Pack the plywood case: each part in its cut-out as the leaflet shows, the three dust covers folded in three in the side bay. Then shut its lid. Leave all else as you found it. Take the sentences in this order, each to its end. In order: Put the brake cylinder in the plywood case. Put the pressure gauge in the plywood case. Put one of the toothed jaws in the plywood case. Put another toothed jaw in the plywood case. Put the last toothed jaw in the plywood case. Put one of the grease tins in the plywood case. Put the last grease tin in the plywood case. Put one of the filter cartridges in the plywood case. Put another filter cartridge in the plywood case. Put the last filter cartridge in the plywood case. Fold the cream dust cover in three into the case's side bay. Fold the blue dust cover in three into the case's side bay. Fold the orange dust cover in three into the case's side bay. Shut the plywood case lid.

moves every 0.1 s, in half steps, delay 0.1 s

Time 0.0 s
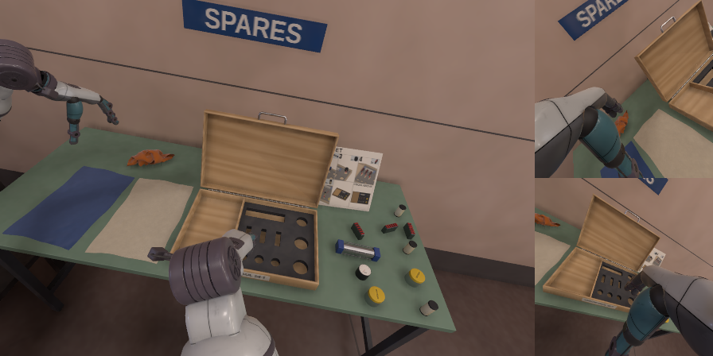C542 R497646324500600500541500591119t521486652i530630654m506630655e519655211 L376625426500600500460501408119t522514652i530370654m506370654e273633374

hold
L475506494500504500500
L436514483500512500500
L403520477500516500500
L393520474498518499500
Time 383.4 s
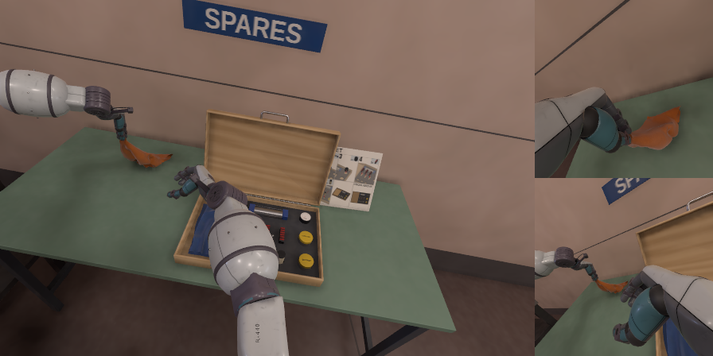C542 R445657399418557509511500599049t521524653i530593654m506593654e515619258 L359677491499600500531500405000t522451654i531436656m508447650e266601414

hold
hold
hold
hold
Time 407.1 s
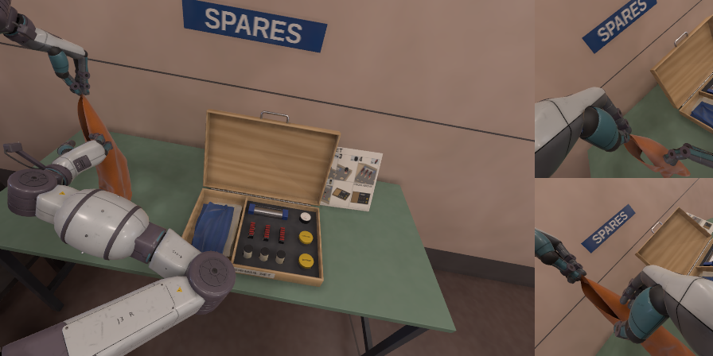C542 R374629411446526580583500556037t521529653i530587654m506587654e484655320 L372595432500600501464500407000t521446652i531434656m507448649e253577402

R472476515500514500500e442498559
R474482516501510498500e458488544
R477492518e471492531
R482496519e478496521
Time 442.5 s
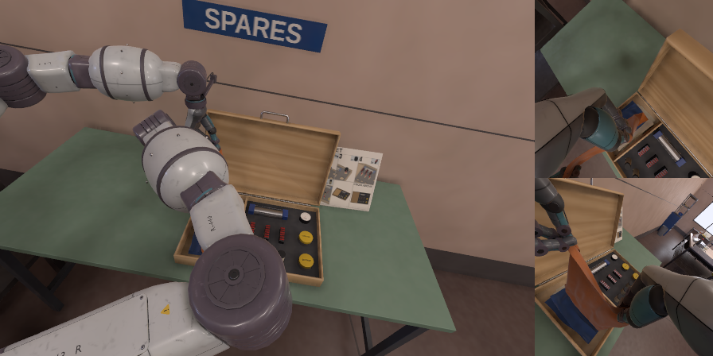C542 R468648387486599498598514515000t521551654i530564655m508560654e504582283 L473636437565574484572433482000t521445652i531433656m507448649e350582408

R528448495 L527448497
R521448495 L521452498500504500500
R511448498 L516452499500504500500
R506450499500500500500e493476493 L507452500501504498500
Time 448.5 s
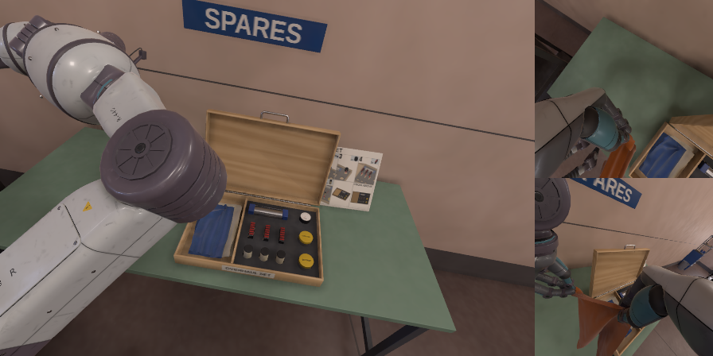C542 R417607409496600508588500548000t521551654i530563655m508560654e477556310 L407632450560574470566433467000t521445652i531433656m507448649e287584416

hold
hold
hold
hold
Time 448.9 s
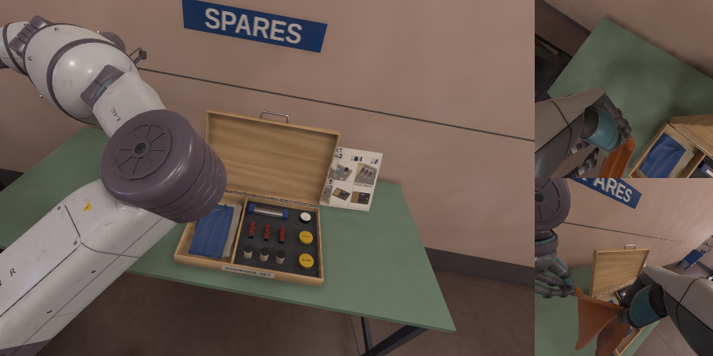C542 R417607409496600508588500548000t521551654i530563655m508560654e477556310 L407632450560574470566433467000t521445652i531433656m507448649e287584416

hold
hold
hold
hold
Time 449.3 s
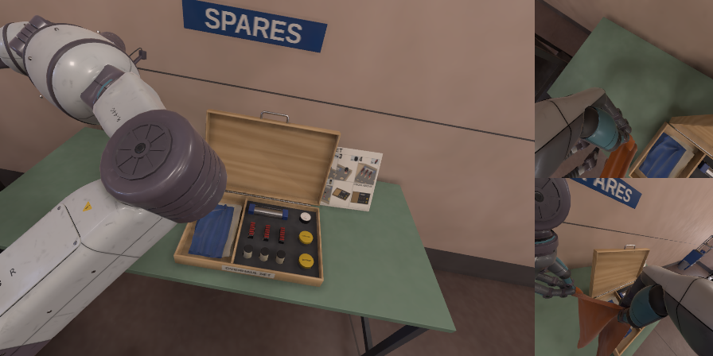C542 R417607409496600508588500548000t521551654i530563655m508560654e477556310 L407632450560574470566433467000t521445652i531433656m507448649e287584416

hold
hold
hold
hold
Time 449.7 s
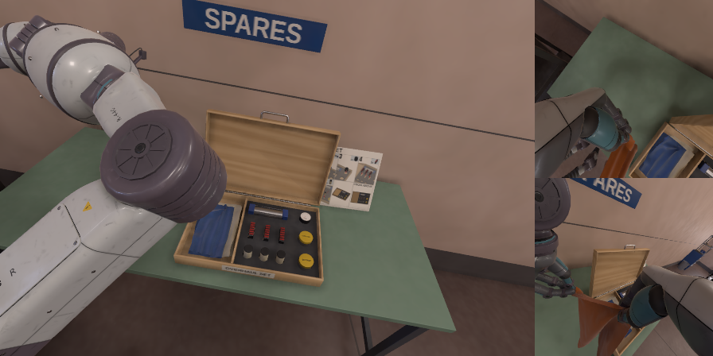C542 R417607409496600508588500548000t521551654i530563655m508560654e477556310 L407632450560574470566433467000t521445652i531433656m507448649e287584416

hold
hold
Lt504472486i497528488m500499500
Lt502493495i498507497m499490502
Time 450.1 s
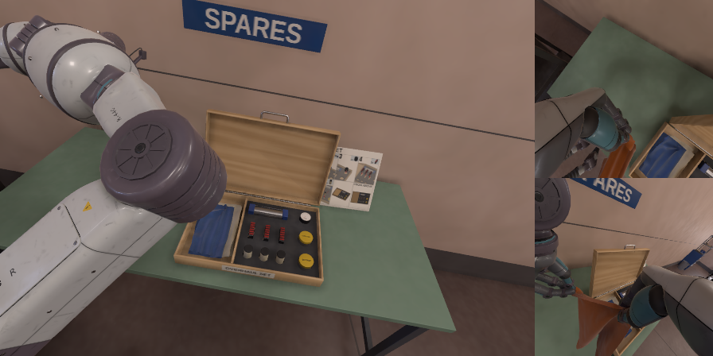C542 R417607409496600508588500548000t521551654i530563655m508560654e477556310 L407632450560574470566433467000t521445652i531433656m507448649e287584416

Lt500517501i499487500m499475505
Lt501525502i499481499m499469505
Lt499532503i499478498m499471505
Lt499518501i499488498m500484502
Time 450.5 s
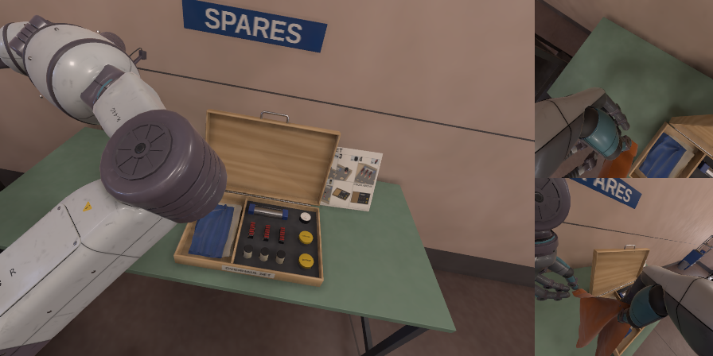C542 R417607409496600508588500548000t521551654i530563655m508560654e477556310 L407632450560574470566433467021t522462653i530419656m506423653e287584416

Lt500506500i500497499
Lt500499500
Lm500499500
hold
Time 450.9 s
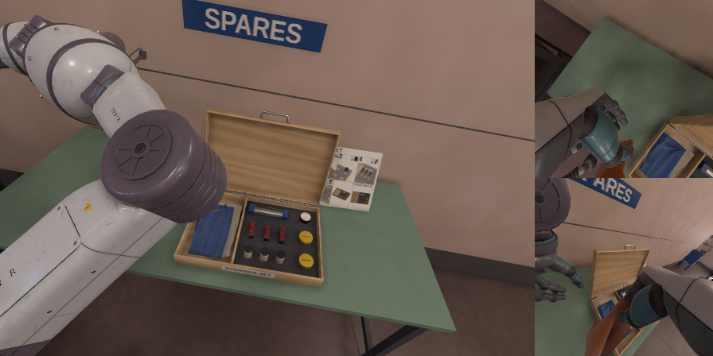C542 R417607409496600508588500548000t521551654i530563655m508560654e477556310 L407632450560574470566433467041t521473653i530412654m506412655e287584416

hold
hold
hold
hold
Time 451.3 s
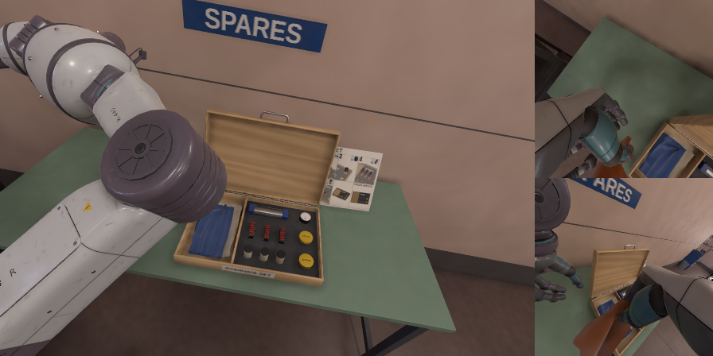C542 R417607409496600508588500548000t521551654i530563655m508560654e477556310 L407632450560574470566433467040t521472653i530412654m506412655e287584416

L501500498
hold
hold
hold
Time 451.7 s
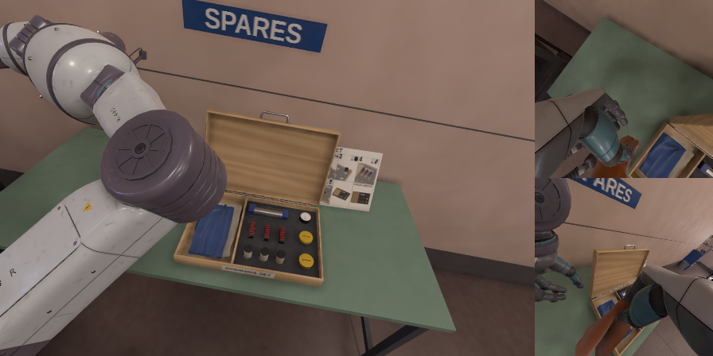C542 R417607409496600508588500548000t521551654i530563655m508560654e477556310 L407632450560574470566433467040t521472653i530412654m506412655e287584416

hold
hold
hold
hold
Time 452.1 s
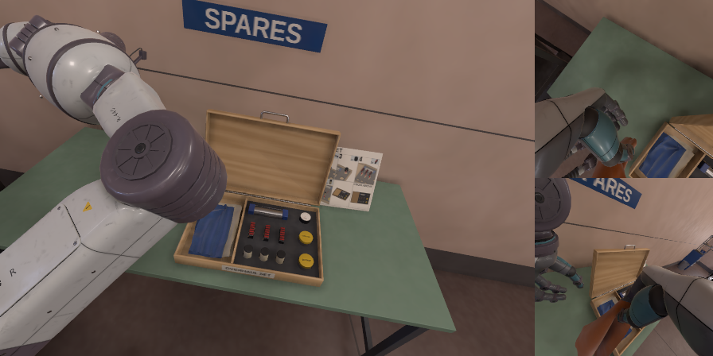C542 R417607409496600508588500548000t521551654i530563655m508560654e477556310 L407632450560574470566433467040t521472653i530412654m506412655e287584416

hold
hold
hold
hold
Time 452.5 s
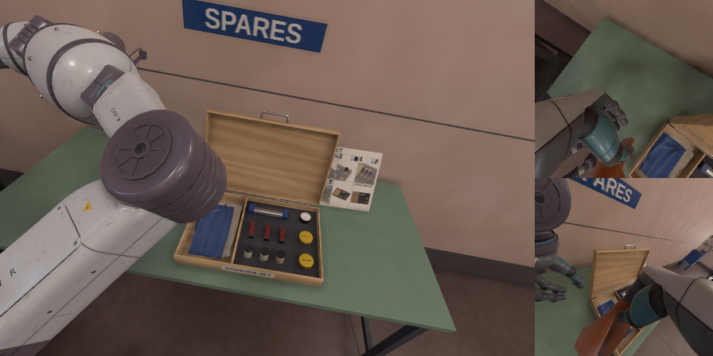C542 R417607409496600508588500548000t521551654i530563655m508560654e477556310 L407632450560574470566433467040t521472653i530412654m506412655e287584416

hold
hold
hold
hold
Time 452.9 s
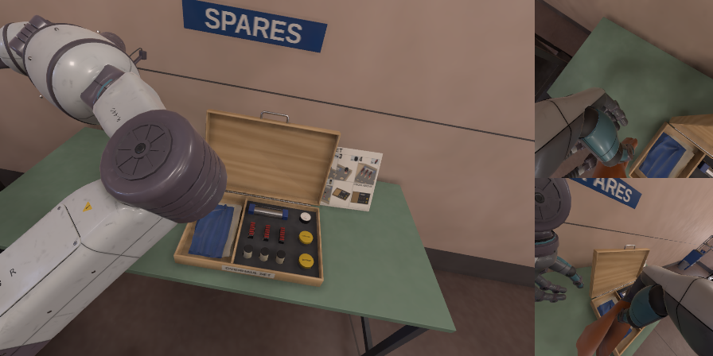C542 R417607409496600508588500548000t521551654i530563655m508560654e477556310 L407632450560574470566433467040t521472653i530412654m506412655e287584416

hold
hold
hold
hold
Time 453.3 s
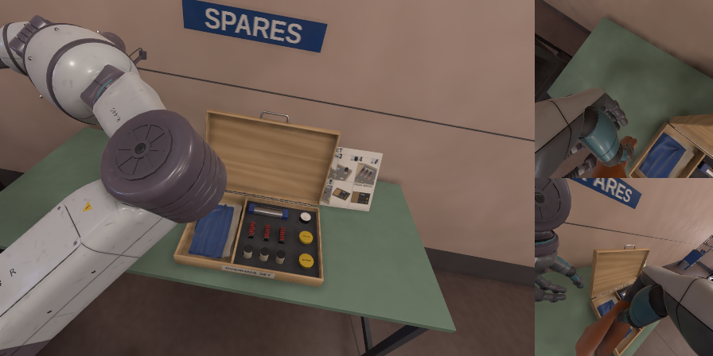C542 R417607409496600508588500548000t521551654i530563655m508560654e477556310 L407632450560574470566433467040t521472653i530412654m506412655e287584416

hold
hold
hold
hold
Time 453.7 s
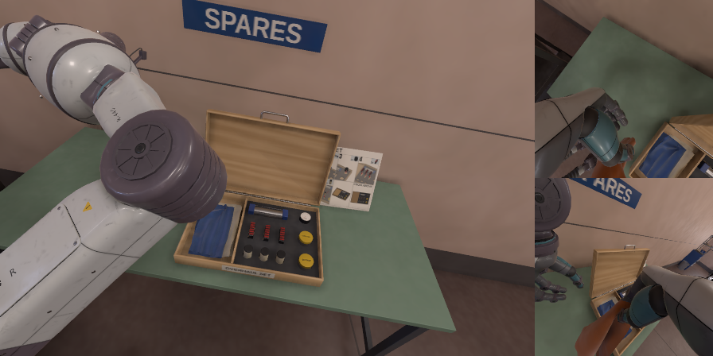C542 R417607409496600508588500548000t521551654i530563655m508560654e477556310 L407632450560574470566433467040t521472653i530412654m506412655e287584416

hold
hold
hold
hold
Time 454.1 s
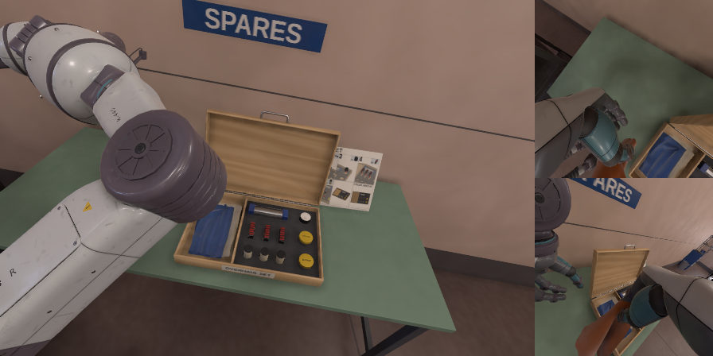C542 R417607409496600508588500548000t521551654i530563655m508560654e477556310 L407632450560574470566433467040t521472653i530412654m506412655e287584416

hold
hold
hold
hold
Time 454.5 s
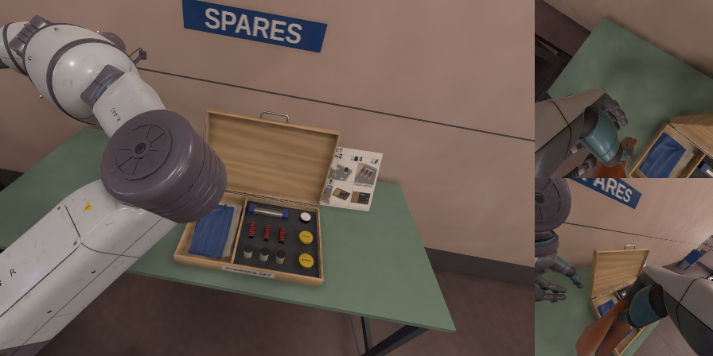C542 R417607409496600508588500548000t521551654i530563655m508560654e477556310 L407632450560574470566433467040t521472653i530412654m506412655e287584416

hold
hold
hold
hold
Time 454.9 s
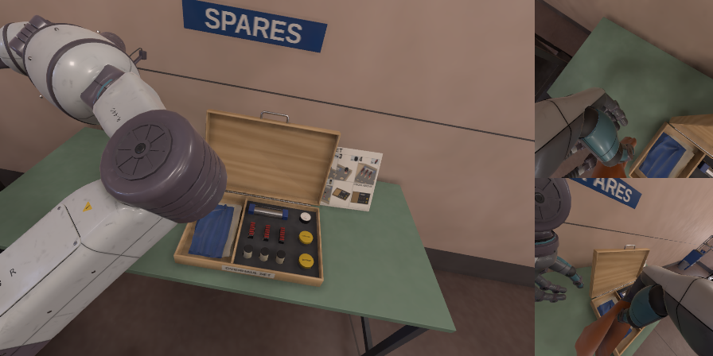C542 R417607409496600508588500548000t521551654i530563655m508560654e477556310 L407632450560574470566433467040t521472653i530412654m506412655e287584416

hold
hold
hold
hold
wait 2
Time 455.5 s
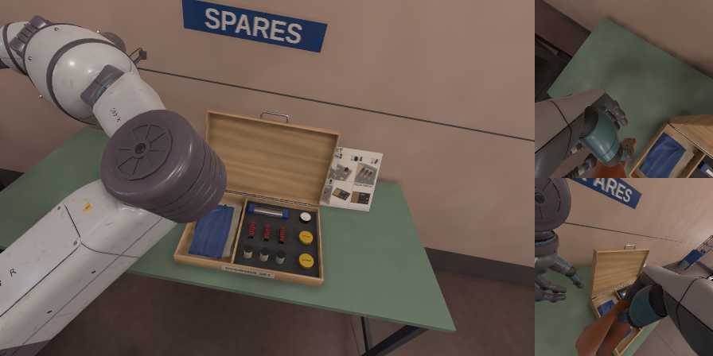C542 R417607409496600508588500548000t521551654i530563655m508560654e477556310 L407632450560574470566433467040t521472653i530412654m506412655e287584416

hold
hold
hold
hold
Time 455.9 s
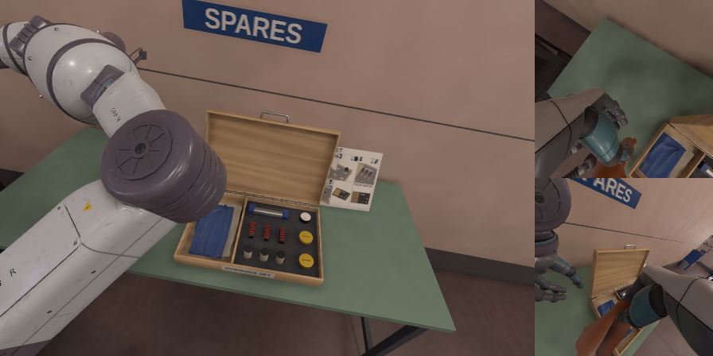C542 R417607409496600508588500548000t521551654i530563655m508560654e477556310 L407632450560574470566433467040t521472653i530412654m506412655e287584416

hold
R498500499500490500500 L480500503503510502500
R498498499500480500500 L459498505506522505500
R498498496500476500500 L449498505508528506500e466496493
R496498495500476500500 L450498504508528506500
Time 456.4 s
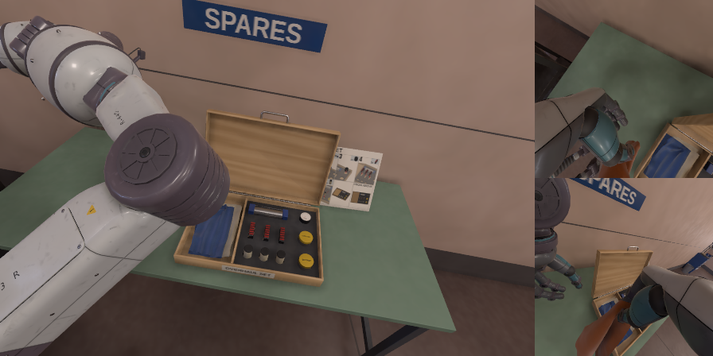C542 R417607409495600507584500554000t521551654i530563655m508560654e479557309 L403632450556576468565435460040t521472653i530412654m506412655e284584416

R498500496500476500500 L453500503509526504500
R500500497500476500500 L455500504509526504500
R500500497500476500500e518510481 L458500504509526504500
R497498498500476500500 L459500502509526501500
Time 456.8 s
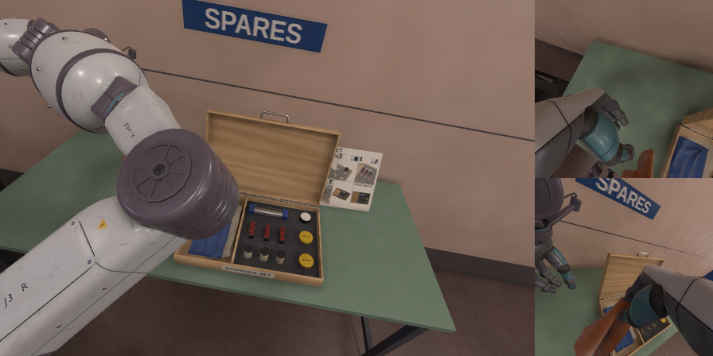C542 R417607408494600506574500567000t521551654i530563655m508560654e483560306 L392632451547580463558440444040t521472653i530412654m506412655e277585414

R497498498502476501500 L460500501509526501500
R498498496500476503500 L460498501510526500500
R498498496499476502500 L466500500512526501500e464502489
R500500497500478500500 L468502499510524500500e464504489
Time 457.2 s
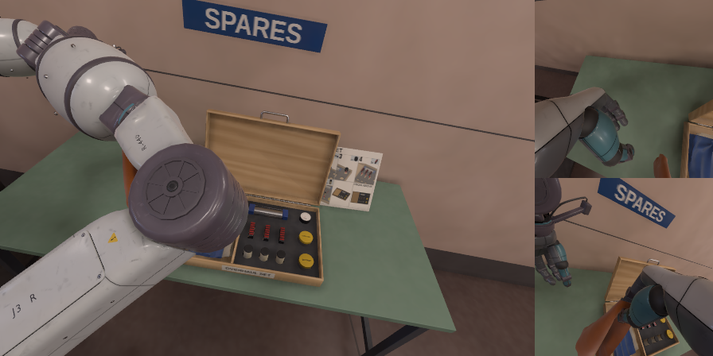C542 R416606407493600505561500579000t521551654i530563655m508561654e487563302 L383632451538583460546446430040t521472653i530412654m506412655e269586412

R498500499500478500500 L474500498510524500500e468504489
R497498498500476500500 L475502497510524497500
R497498498502476501500 L480502498511524495500
R500498497502478501500e515514486 L482502497511524495500
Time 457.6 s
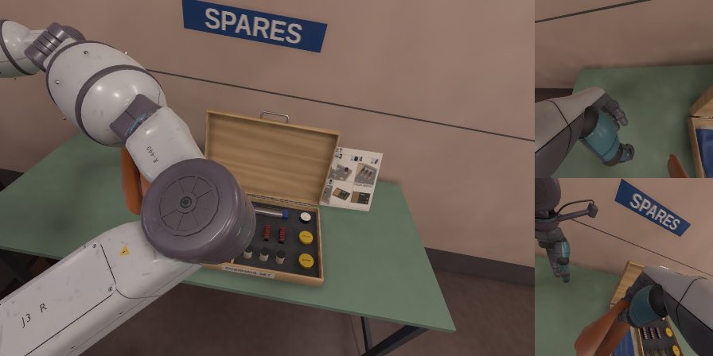C542 R416606407493600504547500588000t521551654i530563655m508561654e490566300 L377632451531586461532451419040t521472653i530412654m506412655e262587410

R500500497499478502500 L489500495511524495500
R500498497499476502500 L495500494509524494500
R498500499500476500500 L496502495509522494500
R498498499500478500500 L499504494507522493500
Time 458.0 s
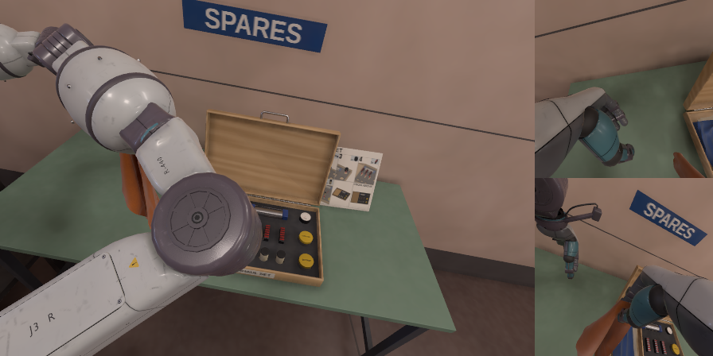C542 R415606406492600502532500595000t521551654i530563655m508561654e493569298 L374633450527589462515457411040t521472653i530412654m506412655e256590408

R497500498500478500500 L500504493509522491500
R497498498502478501500e511514491 L499504492509522491500
R498498496500478503500 L499502492507522490500
R498498496499478502500 L499502492505522489500
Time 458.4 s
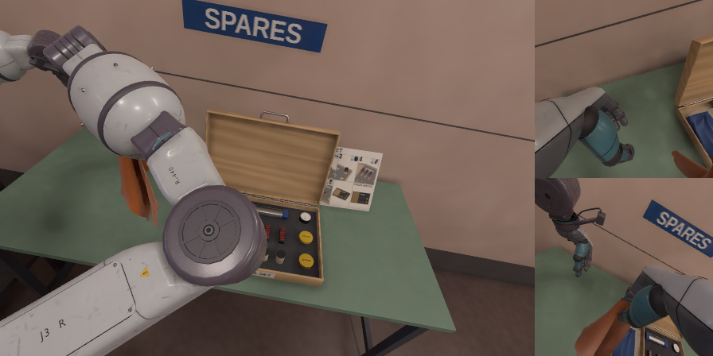C542 R415606405492600502516500599000t521551654i530563655m508561654e495573297 L374634448525590464498463407040t521472653i530412654m506412655e251593406

R500502497500478500500 L499506492505522489500
R497498500500478500500 L501506491507522487500
R498498499500478500500 L501506491505522486500
R497500498499478502500 L500508490504522488500e478512489
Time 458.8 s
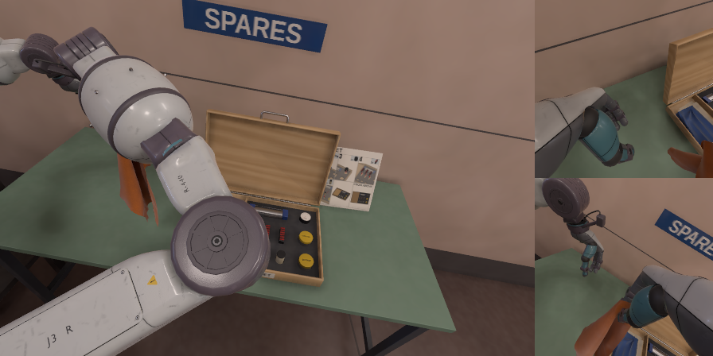C542 R414605405492600500500500600000t521551654i530563655m508561654e497576296 L374634446526590464480469407040t521472653i530412654m506412655e246597405

R497498498499478502500 L501508488502522487500
R500498497500478500500e503508500 L503506490503520485500
R500500497500478500500 L504508491502520484500
R498498499500480500500 L504508491502522484500
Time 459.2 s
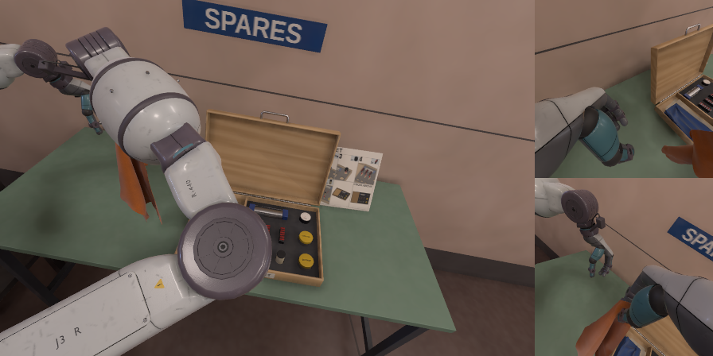C542 R414605404492600499484500599000t521551654i530563655m508561654e498579296 L375636444528588463463474411040t521472653i530412654m506412655e242600402

R498498499500480500500 L504508491501522486500
R498498499499478502500 L505508489499522484500
R498500499499478502500 L508510489497520483500
R498500499500480500500 L509512487497520483500
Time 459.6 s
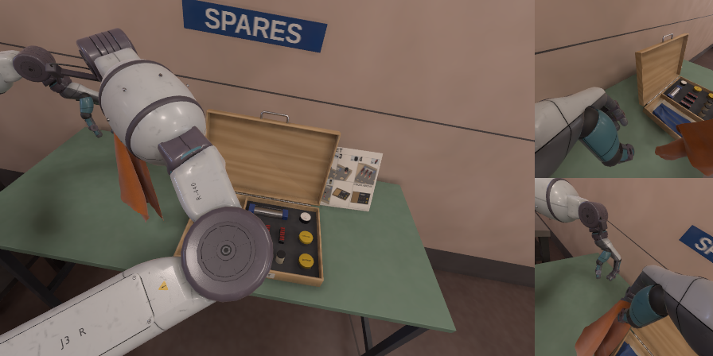C542 R413605404492600497469500595000t520551654i530563655m508561654e499582297 L376637442531586459446480418040t521472653i530412654m506412655e239604401

R497498498500480500500 L511512488496522485500
R497498498500478500500 L512510487496522485500
R497500498499478502500 L515512486495522484500
R500500497500480500500 L515512486493520483500e506510505
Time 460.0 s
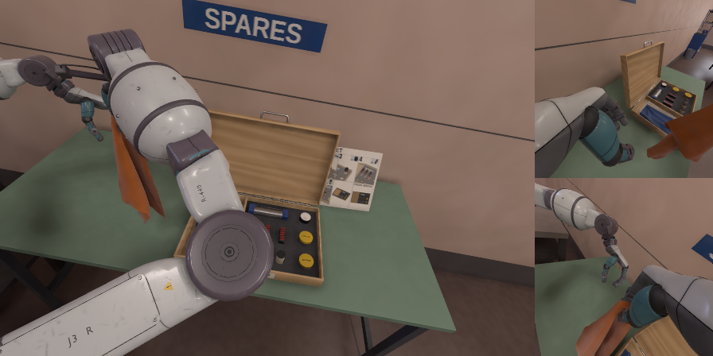C542 R413605403492600496455500589000t520551654i530563655m508561654e499586299 L378639439533581452432486428040t521472653i530412654m506412655e238608401

R500498497500480500500 L519512487493520483500e511514508
R497500498500480500500 L521512485492520484500e515516511
R498502499497480500500 L521516485491522486500
R498496499499480502500 L522512486491522486500
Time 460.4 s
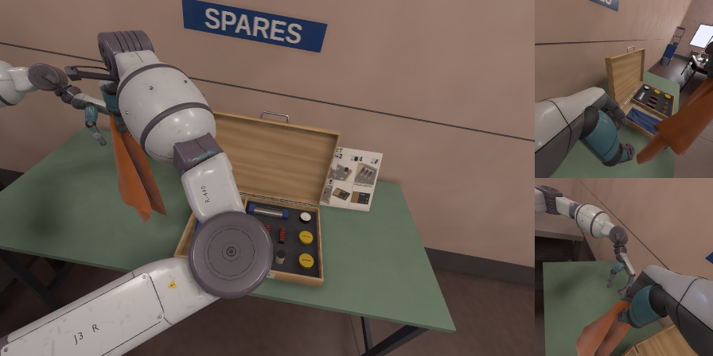C542 R412605402493600495441500581000t520551654i530563655m508561654e499589302 L383642435534574442419492442040t521472653i530412654m506412655e241612403

R498500499500480500500e497504508 L526516484489522485500
R500500497500480500500i498474487 L530514482489520485500
R500496497500480500500 L533514482488520486500
R497498498500482500500 L532512483488520486500e539520521
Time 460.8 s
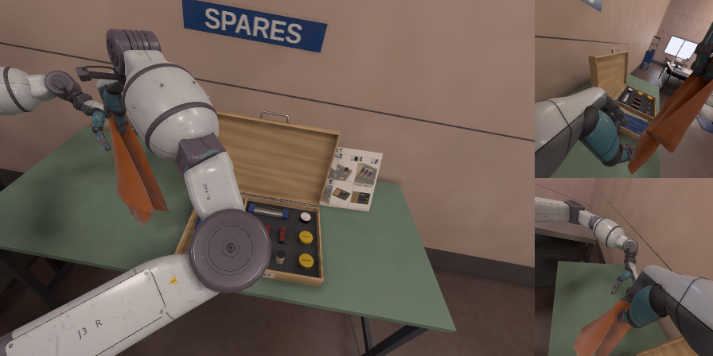C542 R412604402494600494430500571000t520551654i530563655m508561654e498591304 L389644431532566432410497456040t521472653i530412654m506412655e248618408

R498500499498488499500 L520510490491512491500
hold
hold
L498498499500500500500
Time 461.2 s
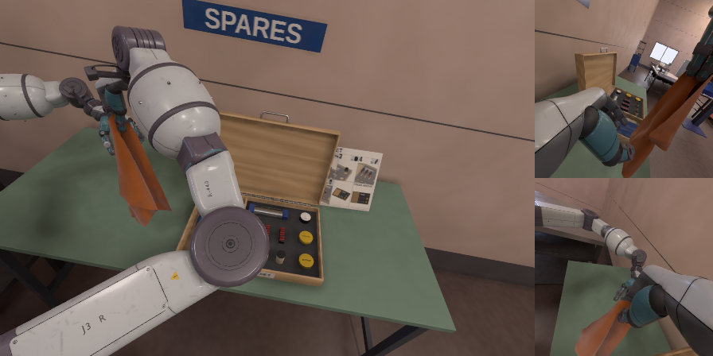C542 R412604402494600493425500566000t520551654i530563655m508561654e497591306 L392646429529561427407500463040t521472653i530412654m506412655e251619409

hold
hold
R503502502 L502502501
L502502501
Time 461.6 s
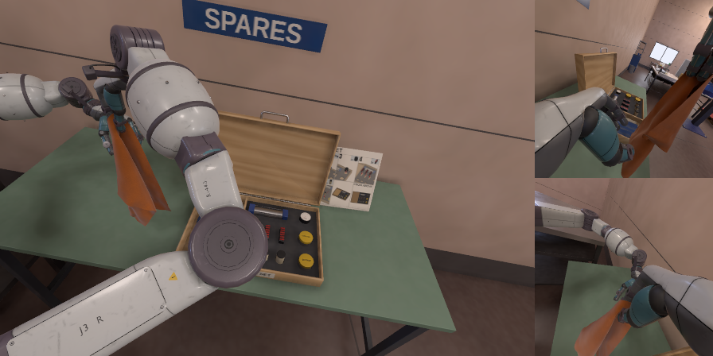C542 R412604402495600493425500566000t520551654i530563655m508561654e497591306 L392645429529561427407500463040t521472653i530412654m506412655e251619409

hold
hold
hold
hold
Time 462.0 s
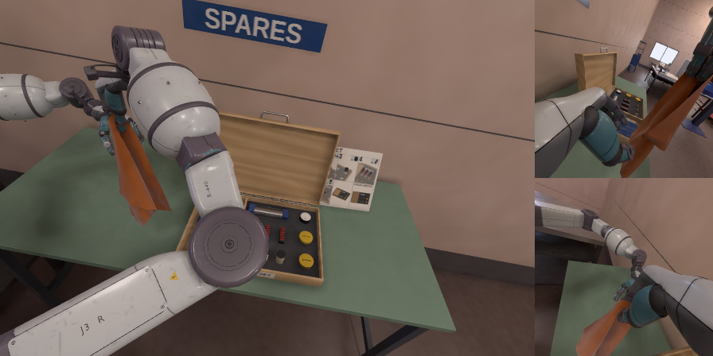C542 R412604402495600493425500566000t520551654i530563655m508561654e497591306 L392646429529561427407500463040t521472653i530412654m506412655e251619409

hold
hold
hold
hold
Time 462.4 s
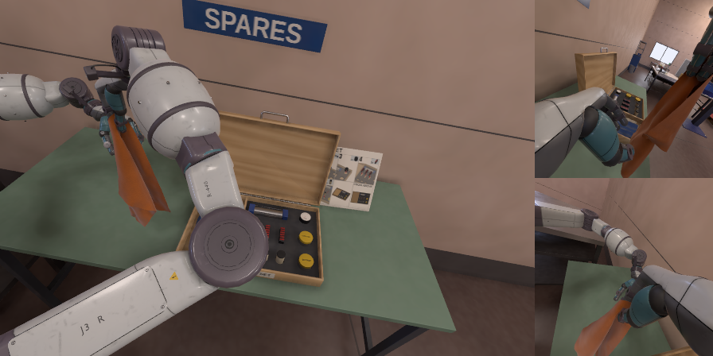C542 R412604402495600493425500566000t520551654i530563655m508561654e497591306 L392646429529561427407500463040t521472653i530412654m506412655e251619409

hold
hold
hold
hold
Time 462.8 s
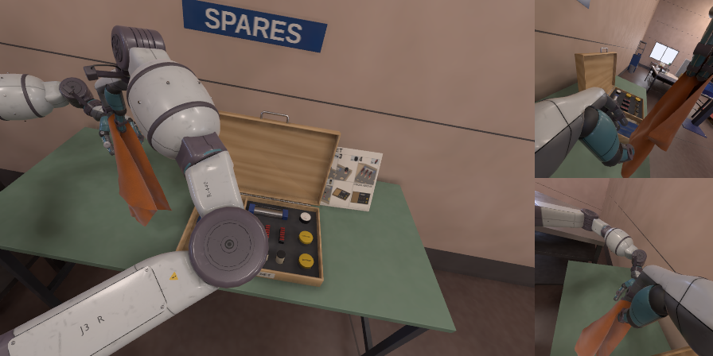C542 R412604402495600493425500566000t520551654i530563655m508561654e497591306 L392646429529561427407500463040t521472653i530412654m506412655e251619409

hold
hold
hold
hold
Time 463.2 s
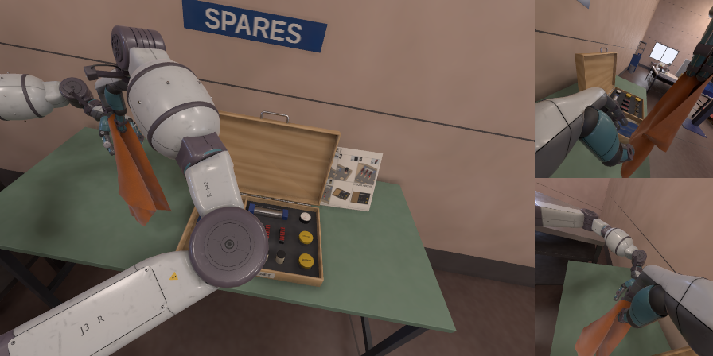C542 R412604402495600493425500566000t520551654i530563655m508561654e497591306 L392646429529561427407500463040t521472653i530412654m506412655e251619409

hold
hold
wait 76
L513502489498510499500
L527506480496520499500
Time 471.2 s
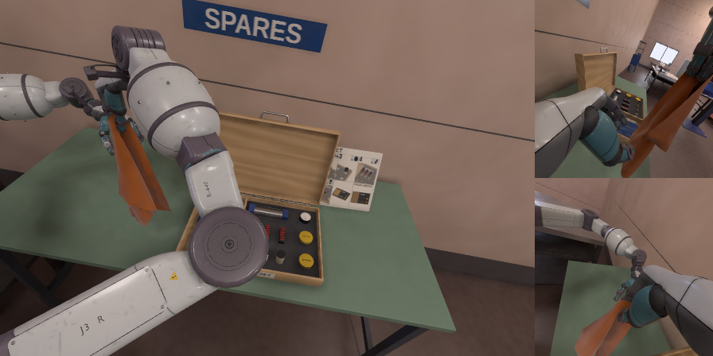C542 R412604402495600493425500566000t520551654i530563655m508561654e497591306 L392646429529561427407500463040t521472653i530412654m506412655e251619409

L536508474496524499500
L534508477496522499500
L528506475496520499500
L520504475496516499500e535502513
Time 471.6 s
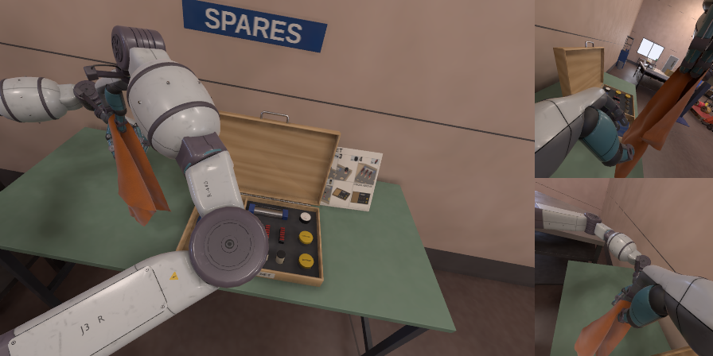C542 R413604402495600493425500566000t520551654i530563655m508561654e497591306 L399647424517559421402500479040t521472653i530412654m506412655e263623415

L516504475497512500500
L513504475498508499500
L509506474
L505506476
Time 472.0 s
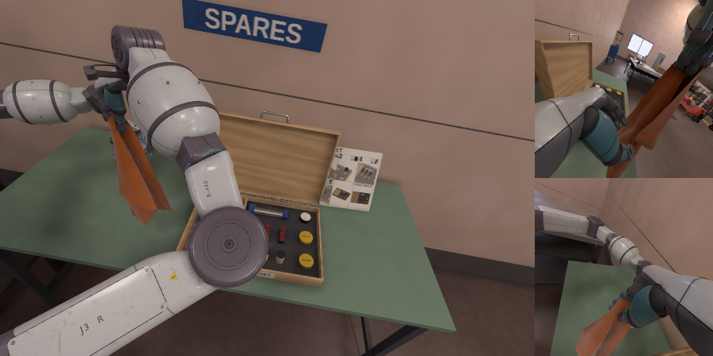C542 R412604402495600493425500566000t520551654i530563655m508561654e497591306 L401648419511557419401500487040t521472653i530412654m506412655e267623416

L502504477
L502504477
L502504477
L502504474
